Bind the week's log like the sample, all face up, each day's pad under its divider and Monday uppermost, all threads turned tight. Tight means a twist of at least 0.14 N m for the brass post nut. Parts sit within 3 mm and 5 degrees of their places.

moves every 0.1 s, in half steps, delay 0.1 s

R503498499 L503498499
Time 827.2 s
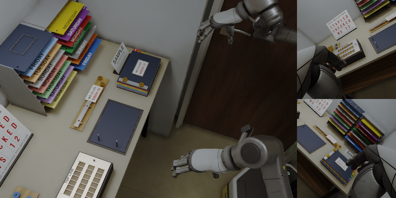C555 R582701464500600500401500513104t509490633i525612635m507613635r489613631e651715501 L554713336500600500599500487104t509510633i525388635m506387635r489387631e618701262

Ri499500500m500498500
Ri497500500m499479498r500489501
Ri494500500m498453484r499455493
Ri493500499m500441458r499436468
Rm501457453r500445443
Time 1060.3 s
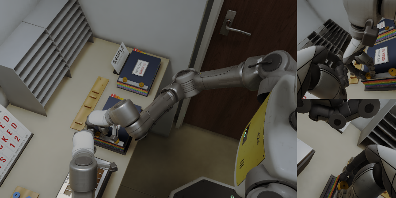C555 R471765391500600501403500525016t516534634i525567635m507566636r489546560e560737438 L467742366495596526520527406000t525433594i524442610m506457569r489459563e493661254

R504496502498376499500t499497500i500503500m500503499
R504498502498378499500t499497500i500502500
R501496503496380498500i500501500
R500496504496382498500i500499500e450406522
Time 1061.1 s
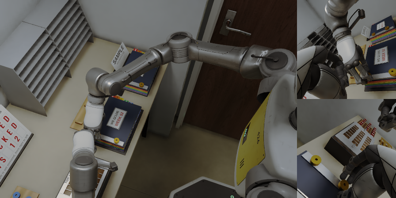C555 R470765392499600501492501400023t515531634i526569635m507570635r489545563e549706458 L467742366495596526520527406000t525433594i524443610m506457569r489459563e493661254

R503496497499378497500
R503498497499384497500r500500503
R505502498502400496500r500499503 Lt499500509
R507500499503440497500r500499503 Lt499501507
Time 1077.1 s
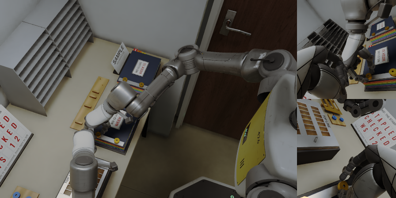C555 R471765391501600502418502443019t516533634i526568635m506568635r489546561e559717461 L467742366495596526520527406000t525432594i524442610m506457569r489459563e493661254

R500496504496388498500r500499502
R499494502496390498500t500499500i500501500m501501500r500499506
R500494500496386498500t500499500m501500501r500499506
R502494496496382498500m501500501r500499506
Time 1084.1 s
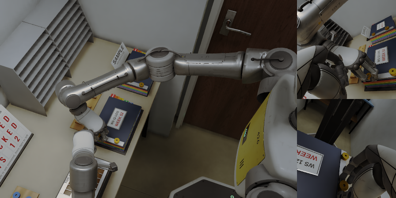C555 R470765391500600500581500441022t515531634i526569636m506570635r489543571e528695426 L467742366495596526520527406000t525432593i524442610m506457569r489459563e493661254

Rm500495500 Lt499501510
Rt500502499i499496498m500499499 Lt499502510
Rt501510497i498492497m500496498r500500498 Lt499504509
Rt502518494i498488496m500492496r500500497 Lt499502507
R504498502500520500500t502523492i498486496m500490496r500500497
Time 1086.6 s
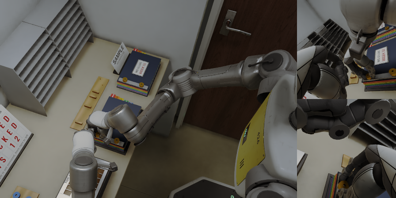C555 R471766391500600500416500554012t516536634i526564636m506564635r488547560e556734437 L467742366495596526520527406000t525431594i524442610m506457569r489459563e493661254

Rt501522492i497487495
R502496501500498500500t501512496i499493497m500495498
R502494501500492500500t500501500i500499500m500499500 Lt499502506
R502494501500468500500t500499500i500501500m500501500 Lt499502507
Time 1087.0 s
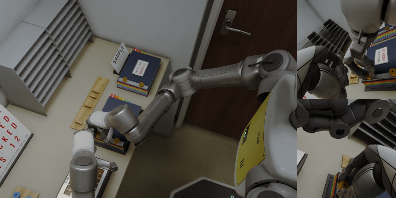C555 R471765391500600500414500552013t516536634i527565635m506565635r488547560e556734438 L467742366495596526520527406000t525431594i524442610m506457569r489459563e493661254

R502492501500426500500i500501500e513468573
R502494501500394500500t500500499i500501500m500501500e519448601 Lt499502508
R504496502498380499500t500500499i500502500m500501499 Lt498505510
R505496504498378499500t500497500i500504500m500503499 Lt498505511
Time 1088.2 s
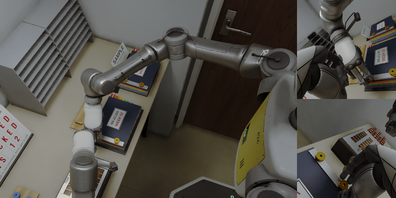C555 R470765392499600501521501402023t515531634i526571636m506570635r489545567e540699451 L467742366495596526520527406000t525431594i524442610m506457569r489459563e493661254

R503500497501382498500r500498504 Lt499502507
R505502498502394496500 Lt499501508
R507498499502432496500
R506496500 Lt499502508
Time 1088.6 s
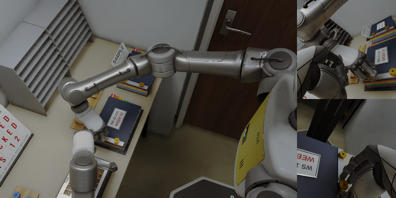C555 R470766391499600499578500437024t515531634i526571636m506571635r489543571e530696431 L467742366495596526520527406000t525431594i524442610m506457569r489459563e493661254

Lt498505510
Lt498504509
Lt498505510
hold
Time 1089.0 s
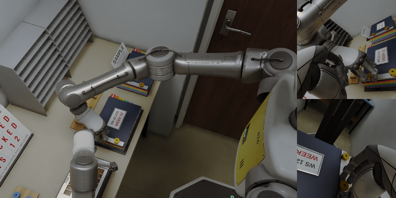C555 R470765391500600500581500441024t515531634i526571636m506571635r489543571e528695426 L467742366495596526520527406000t525432594i524443610m506457569r489459563e493661254

Rt501503500i500496500m500497500 Lt499501509
Rt501505500i500494500m500495500 Lt499501507
Rt501505500 Lt499502510
Rt501504500i500496500m500495500
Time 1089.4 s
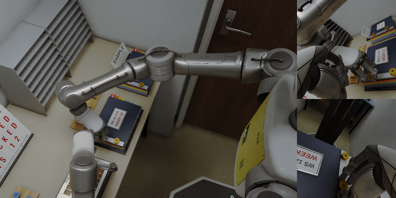C555 R470765391500600500581500441017t516534635i526567636m506567635r489543571e528695426 L467742366495596526520527406000t525432593i524442610m506457569r489459563e493661254

Rt501509497i499495498m500497498r500500499 Lt499503509
Rt502519493i498490496m500493496r500500497 Lt498505511
R504498502500510500500t502524491i498488495m500492495
R506498502500536500500t502524490i498487495m500491496r500500497e510504532 Lt499501507
R506498502500566500500t502522492m500493497r500500497 Lt499501506
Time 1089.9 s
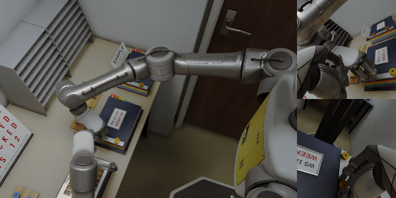C555 R470766391500600500579500439013t516536634i526566635m507564634r489543569e528695427 L467742366495596526520527406000t525432594i524442610m506457569r489459563e493661254

R506498502499596502500t502525490i497487495m499491496r500500497 Lt499501507
R507498503499614502500t502525490r500500497e564526622 Lt499501507
R507498503499622502500t502525489r500501497e572518619
R506498502499618502500t502525490r500501497
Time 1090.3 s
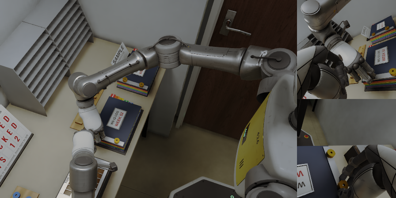C555 R470766391500600502518502402012t516536634i526566635m506564634r489543565e542699453 L467742366495596526520527406000t525432593i524442610m506457569r489459563e493661253

R506498500497612503500t502524490i498486495r500501497
R507498499497606503500t502524491r500501498e564548548
R506498496497604503500t502524491e560580518
R506498496498606504500t502524491r500502499
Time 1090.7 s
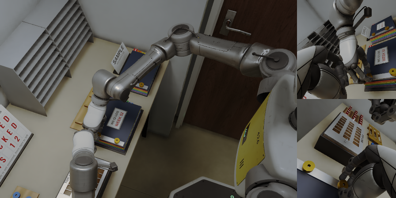C555 R471766392501600502450502413012t516537633i527566635m506564634r489545561e552703464 L467742366495596526520527406000t525432593i524442610m506457569r489459563e493661253

R505498493498610504500t502524490m500493497 Lt499501508
R502498494498616504500t502523491i496486495
R502496494501620503500t501523491m500494497 Lt499501507
R500496496501620503500t501523491 Lt499502507
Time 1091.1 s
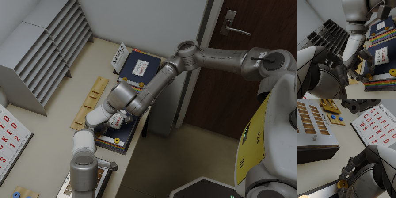C555 R471766391501600500401501485011t516537633i527565635m506564634r489547560e560726454 L467742366495596526520527406000t525431593i524442610m506457569r489459563e493661254

R499498497502604501500t501521492i497488496e472542406 Lt498505511
R501498498502582501500t501522492m501491497e469518424
R502496501504550502500t501522491m501490496 Lt499501510
R502496501t501522491 Lt499502510
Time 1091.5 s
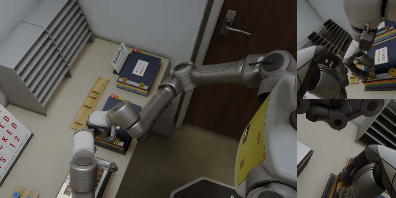C555 R471766391500600500414500550011t516537633i526564635m506565634r489547560e555732439 L467742366495596526520527406000t525432594i524442610m506457569r489459563e493661254

Rt501521492m500490496 Lt498504510
Rt501520492i497489496
Rt500517494i497491497m500492497 Lt498505510
R502496501500496500500t500507498i499496499m500497499
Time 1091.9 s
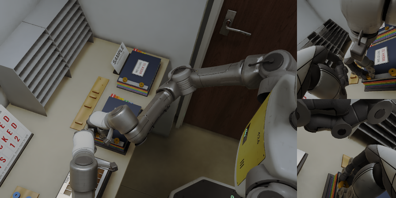C555 R471765391500600501416500554011t516537633i526564635m507566635r489547560e555733438 L467742366495596526520527406000t525431594i524442610m506457569r489459563e493661254

R502494501500488500500t500500499i501500500m500501500 Lt499501509
R501494503498452499500t500499500i500501500 Lt499502510
R502494501498410499500m500501500e520460588 Lt498504510
R504494502498386499500t500500499i499501500m500501500 Lt498505511
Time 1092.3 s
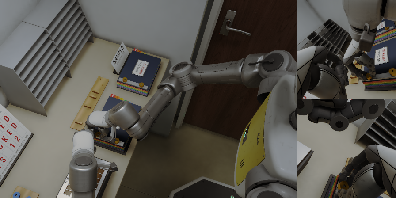C555 R471765391501600501402501522015t516535634i526565635m507568635r489547560e557729448 L467742366495596526520527406000t525431594i524442610m506457569r489459563e493661254

R505496504498378499500t500499500i500503500m500502500 Lt499501509
R503498503497380501500t500498500i500503500m500503500e498410577 Lt499502507
R501498503496382500500m500502499
R501496503496388498500i500502500r500499501 Lt498504509
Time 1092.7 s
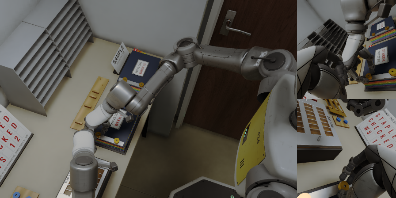C555 R471765391500600502414501448019t516534633i526568635m507570635r489547560e558716461 L467742366495596526520527406000t525431593i524442610m506457569r489459563e493661254

R500494504496394498500t500499500m500499500r500498505e450420495 Lt499502511
R499494502496398498500i500501500m500500501 Lt499502509
R501494498496394498500t500498501r500498507
R502494496498388499500r500499506 Lt498504511
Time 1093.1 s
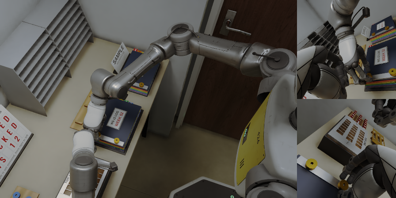C555 R470765392500600502475501403021t516533633i526570635m507570635r489545565e549700462 L467742366495596526520527406000t525432594i524442610m506457569r489459563e493661254

R504496495499382497500 Lt499501507
R504498495499382497500i499501500r500500503
R504500495502386496500
R505502498502400496500 Lt499502508
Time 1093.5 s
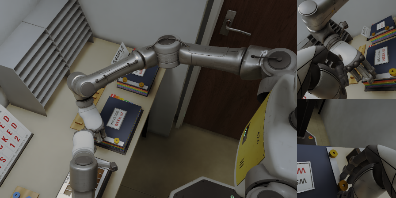C555 R470765391499600500563501422023t515531634i525570635m507570635r489544571e532696436 L467742366495596526520527406000t525432593i524442610m506457569r489459563e493661254

R507500499502440496500
hold
hold
R506498502502500501500
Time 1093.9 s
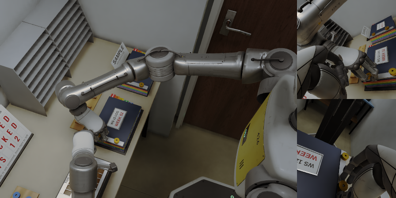C555 R470766391500600500581500442023t515531634i525571635m507570635r489544571e528695426 L467742366495596526520527406000t525432593i524442610m506457569r489459563e493661254

hold
hold
Rt500502500i500498500m500498500
Rt501505500i500495500m500495500
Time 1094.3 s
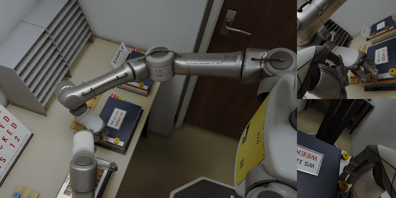C555 R470766391500600501581500442023t515531634i525571635m507570635r489544571e528695425 L467742366495596526520527406000t525432593i524442610m506457569r489459563e493661254

Rt501505500
Rt501505500i500495500m500495500 Lt498504510
Rt501507498i500498499m500498499 Lt498504511
Rt502517494i499493497m500494497r500500497 Lt499501510
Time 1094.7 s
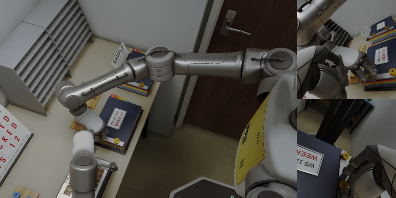C555 R470766391500600501581500442015t516534635i525566636m507565635r489544571e528695425 L467742366495596526520527406000t525432593i524442610m506457569r489459563e493661254

R506498502500506500500t503525490i498489496m499491495
R506498502500530500500t502523491m499492496r500500497e508500527 Lt499503510
R506496502499558502500t502524491i498488496m499491496r500500497 Lt499501507
R506496502499588502500t502524490i498487495r500500497 Lt498505510
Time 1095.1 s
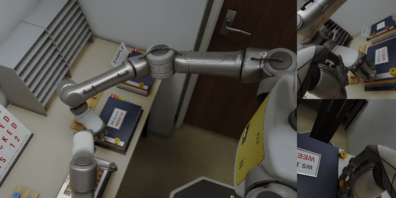C555 R470766391500600501572501431012t516537634i525566635m506563634r489544568e529695428 L467742366495596526520527406000t525431594i524442610m506457569r489459563e493661254

R507496505499610502500t502524490m500493497r500500497e561522620 Lt499502509
R507496503497620501500t502524490m501496498r500501497e571516620 Lt499502507
R508496501497618501500t501522491m501497498r500501497 Lt499502507
R508496501497612501500t501522491r500501497 Lt499501508
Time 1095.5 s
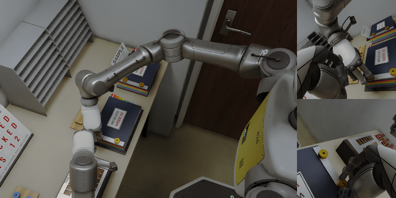C555 R470766392500600502503502400010t517538633i526567635m506561633r489544564e540698452 L467742366495596526520527406000t525431594i524442610m506457569r489459563e493661253

R510498498497606501500t501521492r500501497e561534558
R509496495497602503500t501520492e560564533 Lt499502510
R509496493497602503500t501521492r500501499e552586506 Lt499503510
R508496492498606504500t501521492r500501499 Lt498504509
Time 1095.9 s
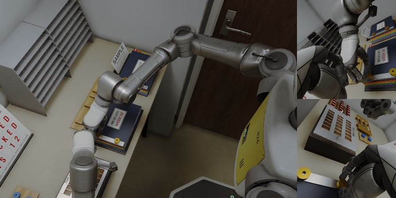C555 R470766392501600501433502425010t517538633i526567635m507562633r489545561e554704465 L467742366495596526520527406000t525431594i524442610m506457569r489459563e493661253

R506496492499614502500t501521492i497486495
R504496491499620502500t501521492 Lt499501507
R501496492501622503500t501521492m500496499 Lt498505511
R500496494501612503500t501522491e476556401 Lt498505511
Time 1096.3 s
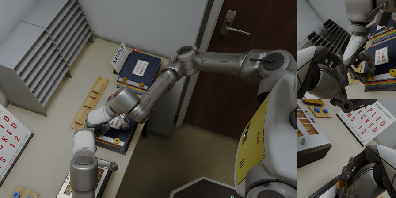C555 R471766392501600500400501498011t516537634i527566635m507563633r489546560e559723457 L467742366495596526520527406000t525432593i524442610m506457569r489459563e493661254

R500496496501592503500t501522491m499493497e468524420 Lt499501507
R501498498502564501500t501522491i497489496m499491496
R501498498502532501500t501524491 Lt499500509
Rt501521492i498491497 Lt499501509
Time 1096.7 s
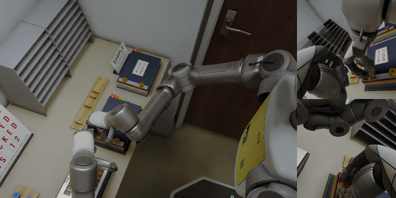C555 R471766391500600500416500554012t516537633i525564634m506566635r489546560e554731440 L467742366495596526520527406000t525432594i524442610m506457569r489459563e493661254

Rt500517494i499494497m500491496
Rt501520493i498492497m500489496 Lt499502507
R503498503t500511497i499496499m500494498 Lt499503507
Rt500501500i500499500m500499500
Rt500500499i500501500m499500500 Lt499502508
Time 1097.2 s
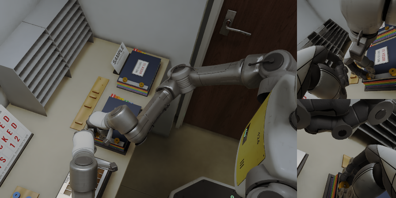C555 R471766391500600500416500554013t516536634i525564634m507567635r489546560e554731439 L467742366495596526520527406000t525432593i524442610m506457569r489459563e493661254

Rt500500499m500501500
Ri500501500m500501500
Rt500499500i500501500m500502500
R504494502500486500500t500499500i500502500m500502500
R502488501500456500500t500499500i500502500
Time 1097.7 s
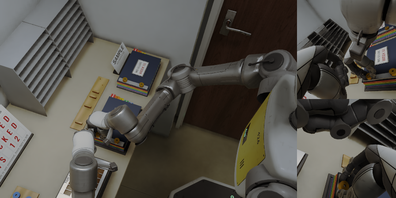C555 R471766391500600500415500553017t516534633i526566635m506569635r489546560e555731441 L467742366495596526520527406000t525432594i524442610m506457569r489459563e493661254

R504482502500426500500e513462574
R508476501498402499500t500499500r500499501e518442594 Lt498504510
R515476500498388499500t500498501r500498505e519430595
R526484494497384501500i500502501r500499506e517424585 Lt499501509
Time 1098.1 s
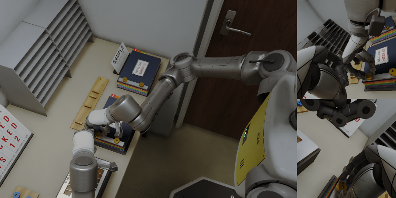C555 R471763391501600501400501509019t516533633i526568635m506570635r489546560e557724453 L467742366495596526520527406000t525432594i524442610m506457569r489459563e493661254

R540492488496384500500r500499506e508420570
R549496486496384498500r500499506 Lt499503510
R554496485496384498500m500501500r500499505
R554496484496384498500
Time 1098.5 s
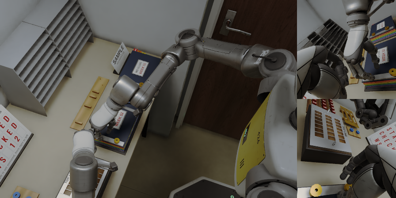C555 R480762388500600502434501425022t515531634i526570636m506570635r489544568e557702469 L467742366495596526520527406000t525431594i524442610m506457569r489459563e493661254

R550496484498384499500r500500502e455448479
R538494486499384497500e447478454
R527496487500384496500e436494430 Lt499501506
R515500491500382496500e428496412
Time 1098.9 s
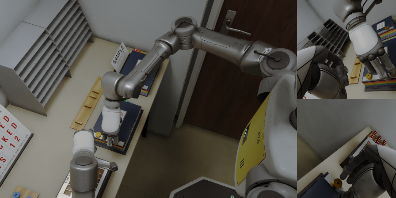C555 R488762386499600502501502400023t515531634i526570636m506571635r489544571e551696466 L467742366495596526520527406000t525431594i524442610m506457569r489459563e493661254

R507506494499384497500e430496402
R503510497499390497500e434494397 Lt499502507
R503512497502406496500
R503510499503434497500 Lt498505511
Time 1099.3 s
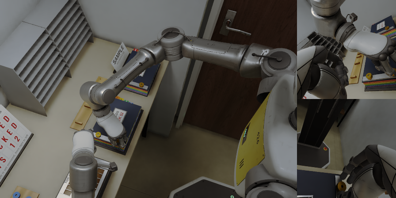C555 R489764385499600499580500440023t515531634i526570636m506571635r489544571e535695444 L467742366495596526520527406000t525431593i524442609m506457569r489459563e493661254

R504506500503462499500 Lt499501510
R504500502500484500500 Lt499501508
R504500502500494500500 Lt499502508
hold
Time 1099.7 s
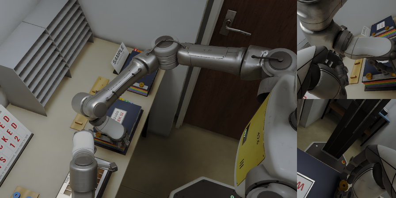C555 R489765385500600500592500461023t515531634i526570636m506571635r489544571e533695440 L467742366495596526520527406000t525431593i524442610m506457569r489459563e493661254

hold
hold
hold
R503498503
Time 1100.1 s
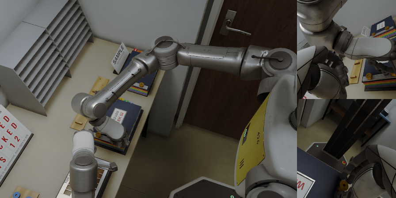C555 R489765385500600500592500462023t515531634i526570636m506571635r489544571e533695439 L467742366495596526520527406000t525432593i524442610m506457569r489459563e493661254

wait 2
Lt499502511
hold
Rt500501500i500498500m500499500
Rt501505500i500495500m500495500 Lt499503507
Ri500494500 Lt498505510
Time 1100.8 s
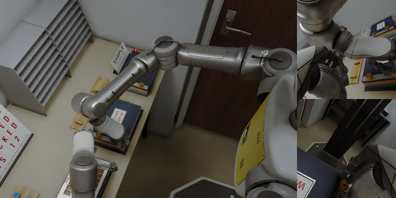C555 R489765385500600500592500462022t515531634i526570636m506571635r489544571e533695439 L467742366495596526520527406000t525431594i524442610m506457569r489459563e493661254

Rt501505500m500495500
Rt500504499i500498499m500499499
Rt501515495i499493497m500495497r500500498
R504498502500504500500t502524491i498488495m500491495r500500497
R504498502500524500500t502525490m500490495r500500497
